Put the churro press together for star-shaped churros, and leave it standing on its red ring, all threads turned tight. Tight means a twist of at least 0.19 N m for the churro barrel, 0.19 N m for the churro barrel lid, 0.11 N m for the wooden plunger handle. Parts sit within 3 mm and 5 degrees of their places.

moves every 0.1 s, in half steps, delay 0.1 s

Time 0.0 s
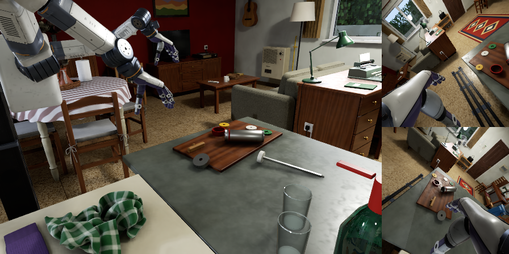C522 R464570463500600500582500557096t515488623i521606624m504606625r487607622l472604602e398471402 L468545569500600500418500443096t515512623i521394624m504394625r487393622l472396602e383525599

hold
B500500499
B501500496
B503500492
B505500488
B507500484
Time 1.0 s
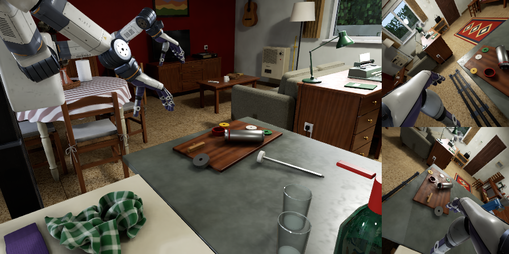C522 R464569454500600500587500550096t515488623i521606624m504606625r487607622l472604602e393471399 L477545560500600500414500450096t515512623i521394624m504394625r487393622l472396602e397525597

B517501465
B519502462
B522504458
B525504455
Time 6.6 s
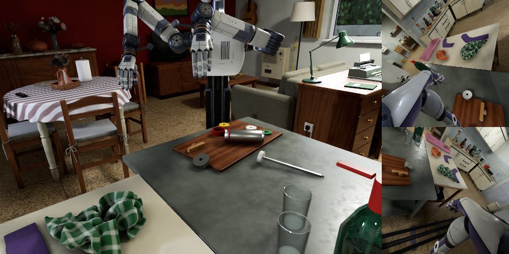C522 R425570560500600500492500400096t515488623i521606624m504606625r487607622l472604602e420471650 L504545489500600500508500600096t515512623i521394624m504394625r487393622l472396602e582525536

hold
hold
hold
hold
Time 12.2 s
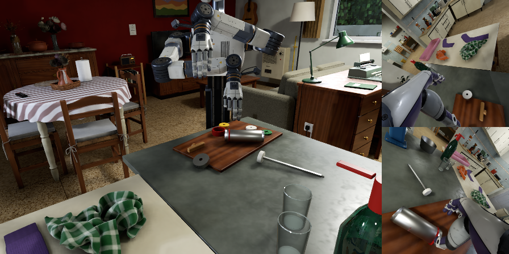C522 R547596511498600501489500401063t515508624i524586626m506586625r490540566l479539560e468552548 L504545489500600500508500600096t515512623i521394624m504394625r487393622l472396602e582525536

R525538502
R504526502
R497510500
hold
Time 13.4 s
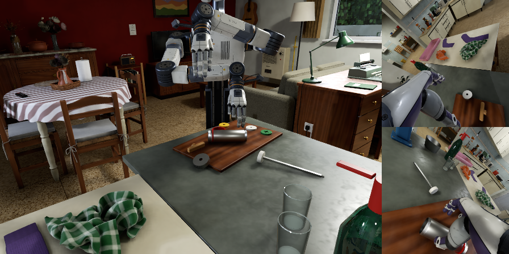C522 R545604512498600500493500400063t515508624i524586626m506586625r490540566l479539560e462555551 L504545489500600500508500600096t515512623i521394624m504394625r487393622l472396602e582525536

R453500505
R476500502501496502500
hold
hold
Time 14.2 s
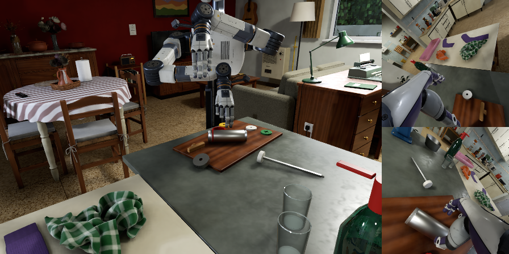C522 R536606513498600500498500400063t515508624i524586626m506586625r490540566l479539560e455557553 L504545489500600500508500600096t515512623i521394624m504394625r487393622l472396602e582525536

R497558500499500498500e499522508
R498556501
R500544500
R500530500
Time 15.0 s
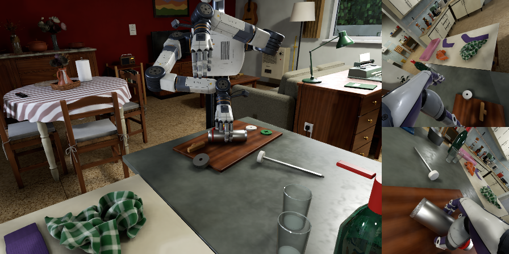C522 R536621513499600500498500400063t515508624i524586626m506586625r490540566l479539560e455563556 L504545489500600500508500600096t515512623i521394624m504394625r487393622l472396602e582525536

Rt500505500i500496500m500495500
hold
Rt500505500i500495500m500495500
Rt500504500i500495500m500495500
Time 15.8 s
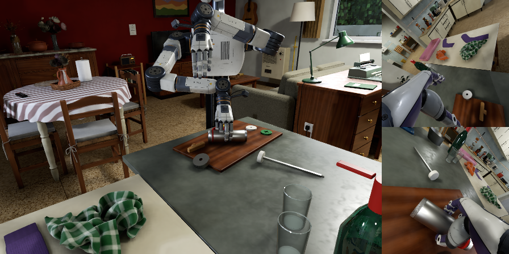C522 R536621513499600500498500400050t515514625i524579626m506579626r490540566l479539560e456563556 L504545489500600500508500600096t515512623i521394624m504394625r487393622l472396602e582525536

Rt502527494i499487498m499486496r500500497l500500497
Rt503536490i498482497m500483495
Rt503534490r500500497l501500497
Rt503535490i498480496m500481495r500500497l501501497
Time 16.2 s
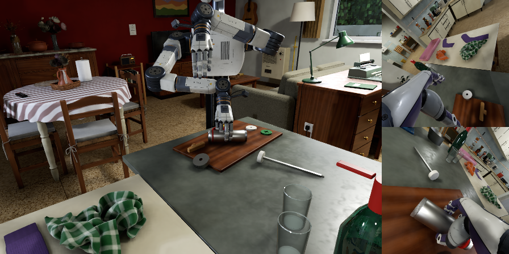C522 R536621513499600500498500400047t515517624i524578625m506578625r490540564l479539557e455563556 L504545489500600500508500600096t515512623i521394624m504394625r487393622l472396602e582525536

hold
Rr500500497l500500498
Rr500501497l500500498
hold
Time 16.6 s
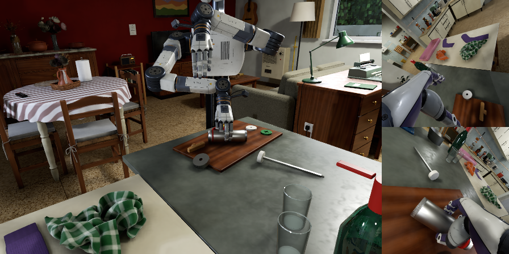C522 R536621513499600500498500400047t515516624i523578625m507578625r490540561l479540554e455563556 L504545489500600500508500600096t515512623i521394624m504394625r487393622l472396602e582525536

Lr500502500
Rr500501498l500501498 Li501500500m501500500r500520501l501508504
Li502500500r501552487l503537506
Lm502500500r502563458l507561486
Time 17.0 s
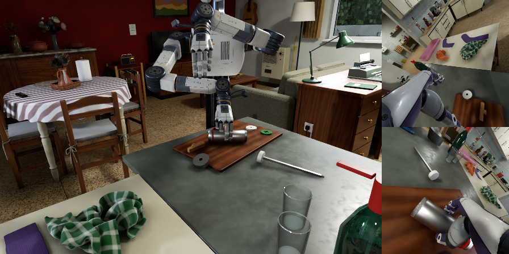C522 R536621513499600500498500400047t515516624i523578625m507578625r490541558l479540552e455563556 L504545489500600500508500600096t515512623i521394624m504394625r487398622l472397603e582525536

Rt502536489r499501499l500501499 Li502500500r502543447l507555457
Lr502515460l504527453
Lr501502486l501504471
Lr500500498l500500493
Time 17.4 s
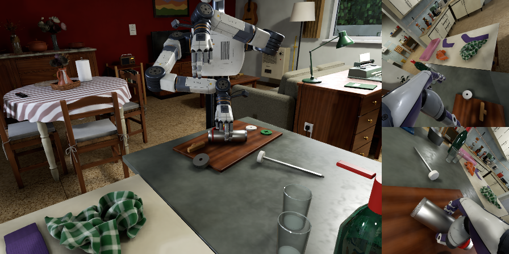C522 R536621513499600500498500400046t515517624i523578625m507578625r490542556l478542551e455563556 L504545489500600500508500600096t515512623i524395624m506394625r490460572l479462570e582525536

R500498500 Lr500500497l500500497
R496484501501500494500 Lr500500498l500500498
R487466500500498487500 Lr500500498
R472452500500498472500 Lr500500498
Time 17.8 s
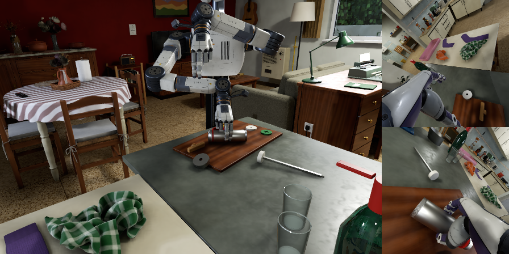C522 R536619513501600500498500400046t515517624i523578625m507578625r490542556l478542551e452562556 L504545489500600500508500600096t515512623i524395624m506394625r490460568l479461560e582525536

R456448503500496456500e396488547
R445450506500496446500e380490568
R440454506500496443500e381492582
R440460506501496442500e393494591
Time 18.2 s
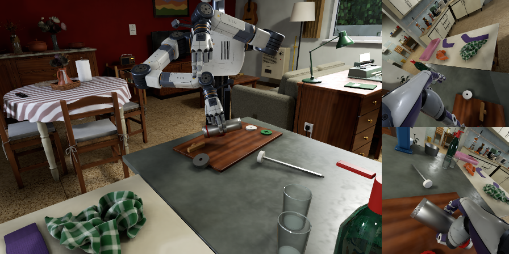C522 R527609514533595500500500400046t514517624i523578625m507578625r490542556l478542551e430560569 L504545489500600500508500600096t515512623i524395624m506394625r490460566l479461560e582525536

R437462505501496442500e404486592 L503500500500502500500t500495501i500507501m500506500
R437468505501496442500 L509506505500508500500t500488501i500515501m500512500
R439472504501496445500 L519514510500514500500t500488501i500514501m500512500
R456480503501498460500 L522514511500516500500t500487500i500511500m500512500
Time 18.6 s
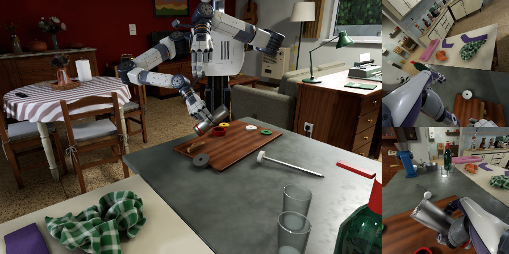C522 R516601515568573503504500400046t514517624i523578625m507578625r490542556l478542551e412557587 L505546490500600500512500599085t515504624i524406626m506402625r490460566l479461560e586527535

R473488502500500474500t505535489i499481496r500501499 L520512509500516500500t500493500i500504500m500510500
R483494501500498482500 L518512509500514500500t500494500i500504500m500505500
R483496501502498483500 L516512507500514500500t500498500i500499500m501500500
R487492503502498483500e491462495 L516510507500514500500t500488500i500505500m500504500r500500499l500500499
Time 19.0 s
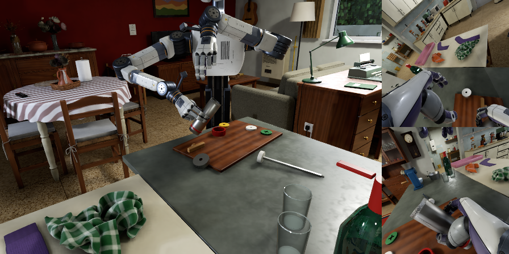C522 R511598515580560503505500400046t514517624i524578625m507578625r490543556l478542551e409554591 L509548492500600500522500598067t515495624i524412626m506413625r490460566l479461560e591529535

R492494506502496483500e494434477 L515512509502514499500t500498500i500502500m500502500r500499500l501500500
R484494500502498483500e499410464 L518512509500514500500t500487499i499507499m500507499r500500499l500500499
R475494495500502482500e508398457 L524516514500520500500t500504500i500499500m500501500r500500501l500500501
R470490499502502477500e512414464 L529522520500526500500m500499500
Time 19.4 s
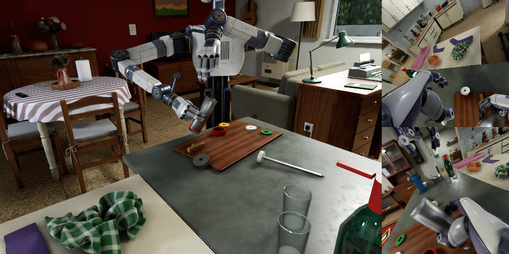C522 R507596515588548505506500400046t515517624i524578625m507578625r490543556l478542551e408536585 L513551494500600499533501594054t515486624i523418625m506417625r490460565l479461559e599533535

R469490500501500476500e507456484 L533528525501530502500
R473492504502496475500e500490500 L533526525501530502500t500503500i500499500
R468490505503496466500e498512504 L539534535502538499500
R461488503504496455500e495532512 L549548550502552499500
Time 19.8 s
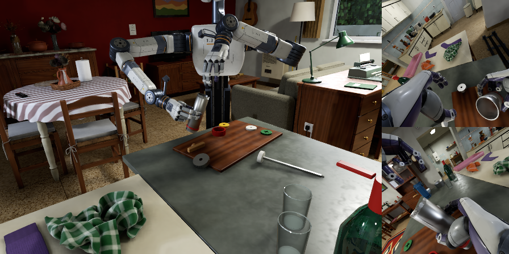C522 R501593515595530506506500400046t515517624i524578625m507578625r490543556l478542551e409531583 L520556499500600500553500585062t515492624i524415626m506415625r490460566l478461560e611539538

R463488505504496455500e494544515 L556562562500562500500
R471488503502498465500e496536514 L555560566501562502500
R484492503501498479500t505536489e499524506 L549562571501562502500
Re500512503 L543564574500562500500
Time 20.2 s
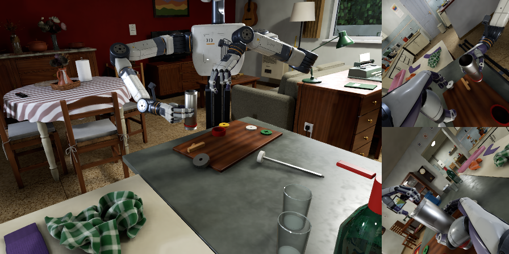C522 R495590516600505508508500400046t515517624i524578625m507578625r490543556l478542551e408538585 L530567510500600500581500559062t515492624i524415626m506415625r490460566l478461560e625547544

R500498500500500497500 L534566576502562499500
L530566577502560499500
R500500500 L524566579503560500500
L519568580503560500500
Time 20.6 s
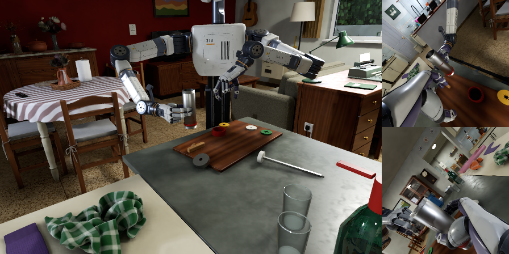C522 R494589516600500509509500400046t515517624i524578625m507578625r490543556l478542551e408539586 L538583528500600499599500512062t515492624i524415626m506415625r490460566l478461560e638557554

L511568579500560500500
L505568579500560500500
L500570578502558499500
L493572576502558499500
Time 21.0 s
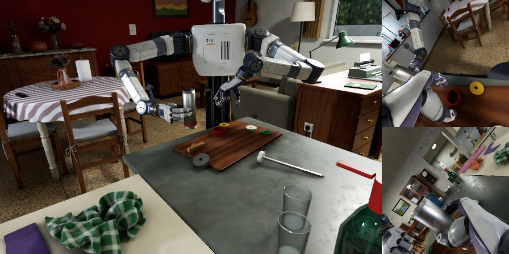C522 R494589516600500509509500400046t515517624i524578625m507578625r490543556l478542551e408539586 L540597545500600500595500469062t515492624i524415626m506415625r490460566l478461560e638564558

L489566569500552500500
L489560556500542500500
L492552538500528500500e482518500
L497542515
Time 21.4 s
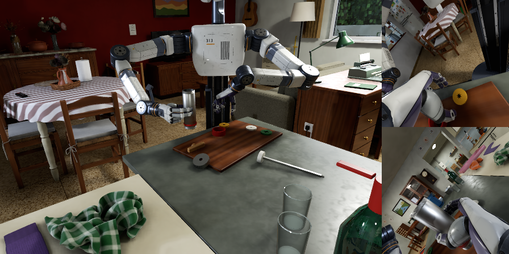C522 R494589516600500509509500400046t515517624i524578625m507578625r490543556l478542551e408539586 L538611559500600500579500438062t515492624i524415626m506415625r490460566l478461560e634570558

L500526503500504500500
L500512500
hold
hold
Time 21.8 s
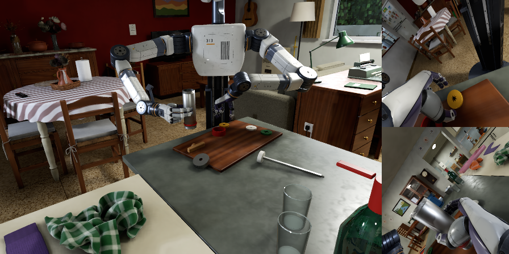C522 R494589516600500509509500400046t515517624i524578625m507578625r490543556l478542551e408539586 L538616560500600500576500435062t515492624i524415626m506415625r490460566l478461560e633571559

L500502500
L500516500
L500530503
L500536503503498500500
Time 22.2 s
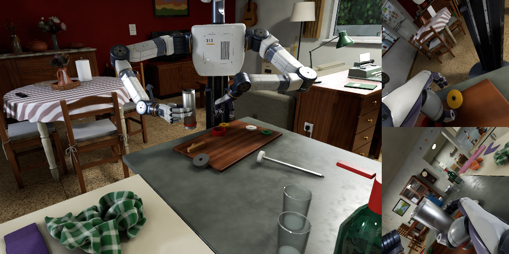C522 R494589516600500509509500400046t515517624i524578625m507578625r490543556l478542551e408539586 L538618560500600500576500435062t515492624i524415626m506415625r490460566l478461560e633573560

L501534502
L500526500500500500500
L500516500
L500508500
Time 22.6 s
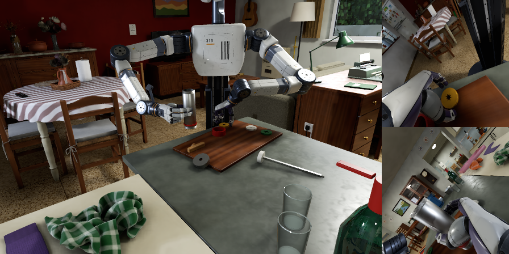C522 R494589516600500509509500400046t515517624i524578625m507578625r490543556l478542551e408539586 L538624560500600501577500436062t515492624i524415626m506415625r490460566l478461560e633575561

hold
hold
Rt505536490m498481495
hold
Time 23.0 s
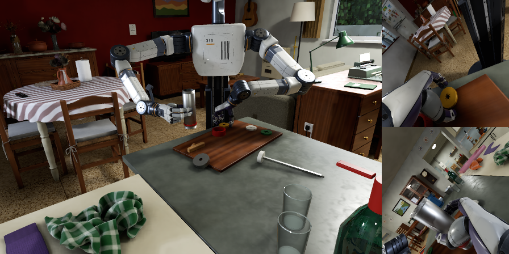C522 R494589516600500509509500400046t515517624i524578625m507578625r490543556l478542551e408539586 L538625560500600501577500436062t515492624i524415626m506415625r490460566l478461560e633575561

hold
L500502500498500501500
hold
L501504502
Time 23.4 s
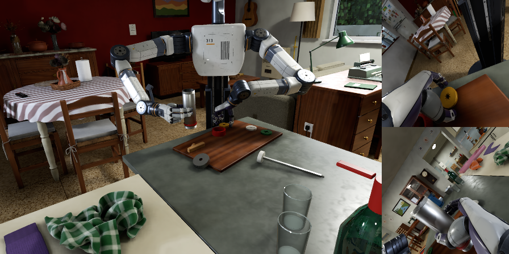C522 R494589516600500509509500400046t517516624i524578625m505577625r490543556l478542551e408539586 L538625560500600500577500436062t515492624i524415626m506415625r490460566l478461560e633575562

L500500500
hold
hold
Rt502536489i498481496m500483495
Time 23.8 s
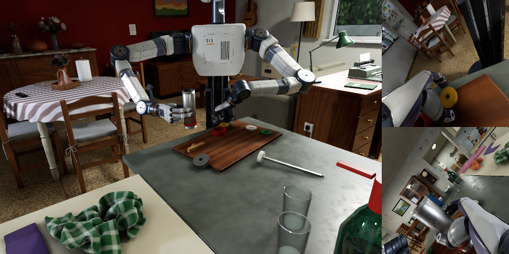C522 R494590516600500509509500400046t517516624i524578625m505577625r490543556l478542551e408539586 L538625560500600500577500436062t515492624i524415626m506415625r490460566l478461560e633575562

hold
hold
Lt500495500i500504500m500505500
L500502500
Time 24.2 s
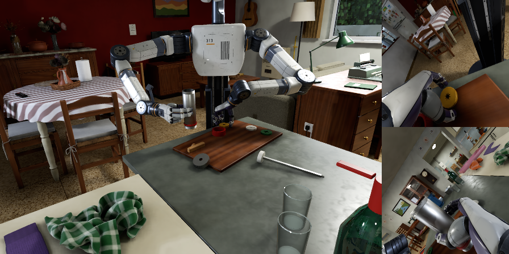C522 R494589516600500509509500400046t516516624i523578625m505577625r490543556l478542551e408539586 L538625560500600500577500436062t515492624i524415626m506415625r490460566l478461560e633575562

L500502500502502499500t500495500i500504500m500505500
Lt500495500i500505500m500505500
L500502503500500500500i500505500m500505500
Lt500495500i500505500m500505500
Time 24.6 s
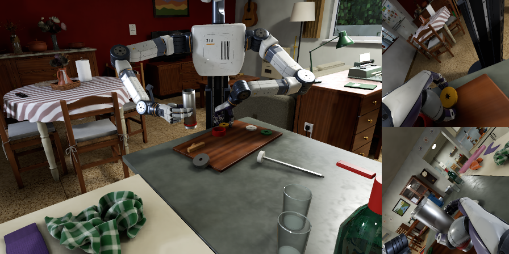C522 R494589516600500509509500400046t516516624i523578625m505577625r490543556l478542551e408539586 L538625560500600500576500435053t515489624i524421626m506421625r490460566l478461560e632575561

Rt501536489 Lt500495500i500505500m500505500
L500502500i500505500m500505500
Lt500499500i500501500m500501500
Lt501494499i500502499m500501499r500500499l500500499
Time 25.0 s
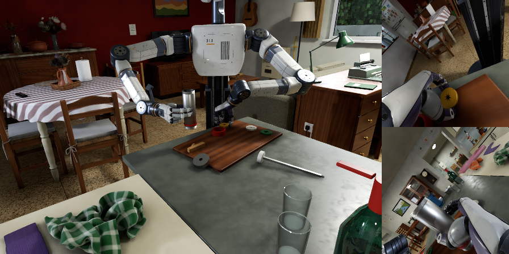C522 R494589516600500509509500400046t515516624i523578625m505578626r490543556l478542551e408539586 L538625560500600500576500435048t515488624i524425626m506425625r490460566l478461560e633575561

Lt501490499i500504499m500503499r500500497l501500497
Lt501487499i499506499m500505499
Lm500505499r500500497l501499497
Lt500486499i499506499m500506499r500500497l501499497
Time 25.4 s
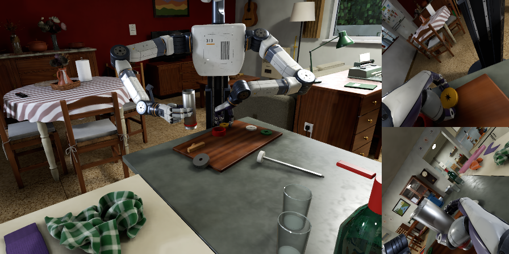C522 R494589516600500509509500400046t514516624i523578625m505578626r490543556l478542551e408539586 L538625560500600500576500435047t515487624i524425625m506426625r490460564l479461557e633575561

L498500501r500500497
L498486501r500500497l500500498
L497466497r500500497l500500498
L491446476500492500500
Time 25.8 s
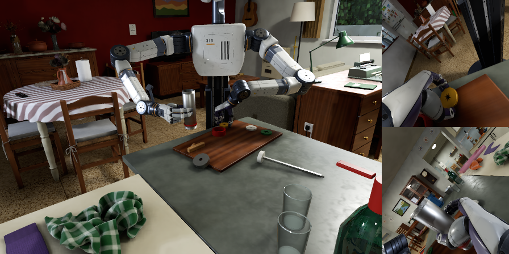C522 R494590516600500509509500400046t514516624i523578625m505578626r490543556l478542551e408539586 L538623560500600500576500435046t515486624i524425625m506426625r490460560l479460554e632574561

L483438454500484500500r500499497l500499498
L472446432502480499500
L465460417502476499500
L464484413502476499500r499499499l500499499
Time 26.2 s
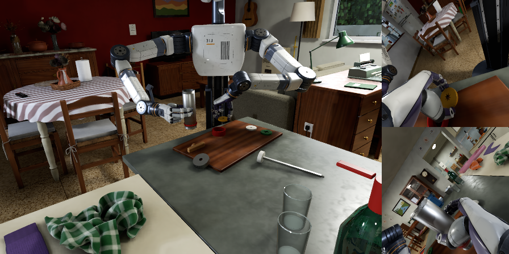C522 R494589516600500509509500400046t514516624i523578625m505578626r490543556l478542551e408539586 L533612549501600501583500445046t515486624i524425625m506426625r490459557l479459552e628570555

L469504422500478497500
L481520451499484498500
L491526479r500498499
L499520496
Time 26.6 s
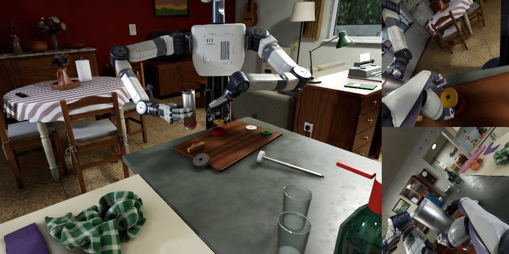C522 R494590516600500509509500400046t514516624i523578625m505578626r490543556l478542551e408539586 L528613536502600502590499457046t515486624i524425625m506426625r490459557l478458551e622570552

hold
hold
hold
Rt505536489 L500508500497498503500
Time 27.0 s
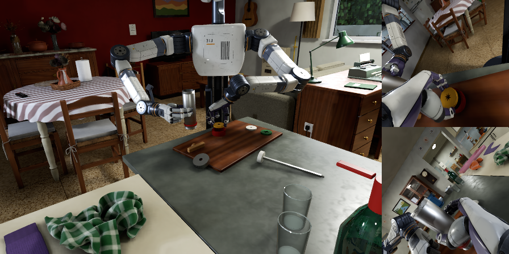C522 R494589516600500509509500400046t514516624i523578625m505578626r490543556l478542551e408539586 L528615535502600501590499457046t515486624i524425625m506426625r490457556l478458551e622571553

L500516500494498505500
L501516502495500504500
L501512502
L500508500
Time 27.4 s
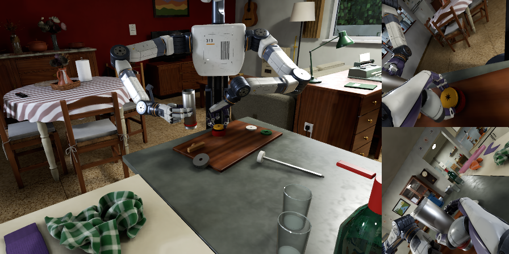C522 R494589516600500509509500400046t515516624i523578625m505578626r490543556l478542551e408539586 L528617535500600498590500457046t515486624i524425625m506426625r490457556l478458551e623572554

L500506500
L500504500
hold
hold
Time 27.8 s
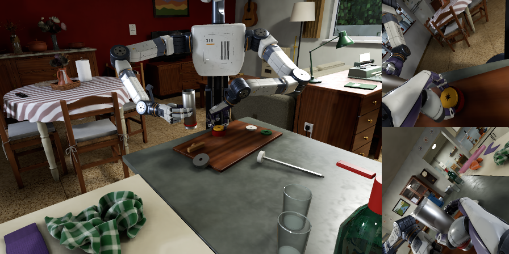C522 R494589516600500509509500400046t515516624i523578625m505578626r490543556l478542551e408539586 L528619535500600498590500457046t515486624i524425625m506426625r490457556l478458551e623573554

Lt501490499i500505500m500505499
Lt500497500i500502500m500502500
Lt500501500i500499500m500499500
Rt503536489m501482494 Lt500503500i500497500m500497500
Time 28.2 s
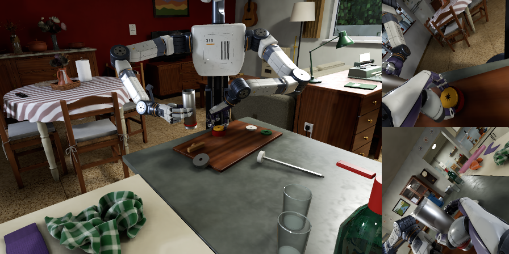C522 R494589516600500509509500400046t515516624i523578625m505578626r490543556l478542551e408539586 L528619535499600498590500457047t515487625i524425626m506426626r490457556l478458551e623573554

Lt500505500i500495500m500494500
Lt500504500i500494500m500492500r500502503l500501501
Lt501500500r500502506l501502506
Lt500498500m500497500r500501504l500501504
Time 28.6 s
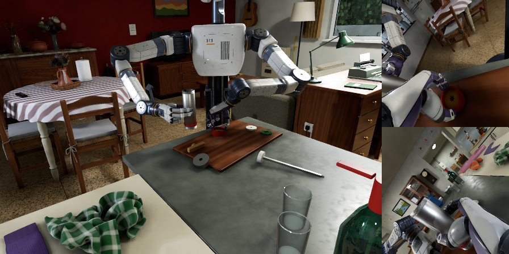C522 R494589516600500509509500400046t515516624i524578625m507578626r490543556l478542551e408539586 L528619535499600498590500457058t515492625i524419626m506419626r490458557l478459552e623573554

Lt500497500r500500503l500501503
Lr500500502l500500502
hold
Lm500501500r500500502
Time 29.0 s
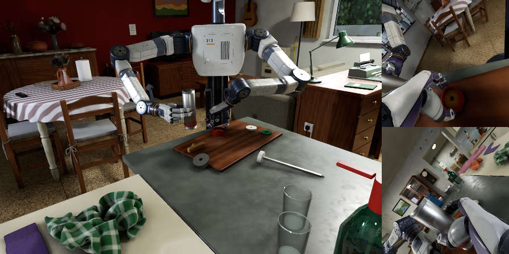C522 R494589516600500509509500400046t515516624i524578625m507578626r490543556l478542551e408539586 L528619535500600498590500457057t515489625i524418625m506417626r490459562l478460557e623573554

Lr500500502l500500502
L500498500r500500502
L500484500r500500502
L500464500500498500500l501500501
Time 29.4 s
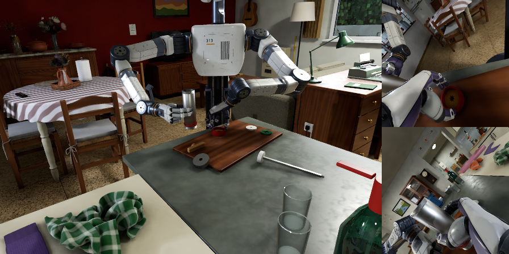C522 R494589516600500509509500400046t515516624i524577625m507578626r490543556l478542551e408539586 L528618535500600498590500457056t515489625i524418625m506418626r490459565l478460559e623572554

L504440492500492500500r500501501e510470487
L507424484500482500500e516462484
L511414470500472500500
L517412460503466500500
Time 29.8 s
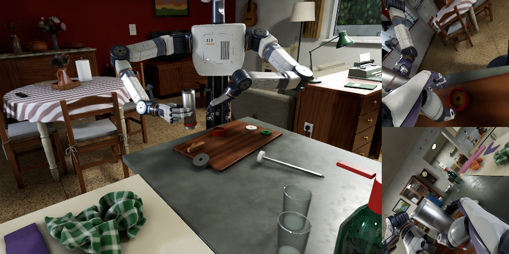C522 R494590516600500509509500400046t515516624i524577625m507578626r490543556l478542551e408539586 L529605533500600498594500466056t515489625i524418625m506418626r490460566l479460559e626565551

L519410454503462500500
R501500502 L519412451500460500500
R512500508 L521414449500460500500
R528500516 L521414449503460500500
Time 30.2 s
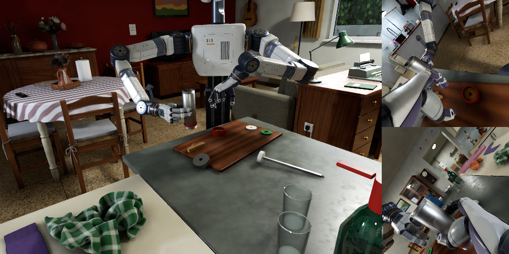C522 R494590516600500509509500400046t515516624i524577625m507578626r490543556l478542551e408539586 L532589524500600499599500490056t515489625i524418625m506418626r490460566l479460559e629559550

R547496526 L519424454503462500500
R565494535 L517434460500464500500
R576494541 L511452473500474500500
R582496546 L506468482500482500500
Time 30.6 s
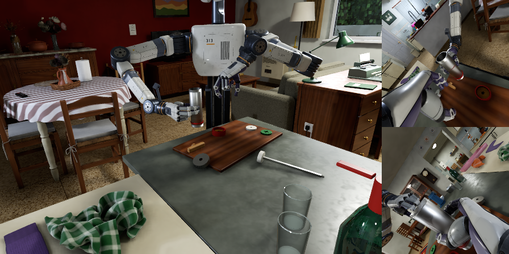C522 R505589522600500509509500400046t515516624i524577625m507578626r490543556l478542551e408544586 L537571514500600500598500521056t515489625i524418625m506418626r490460566l479460559e631549547

R583504548e515536490 L502486490
R578514544
R567528538
R555538530
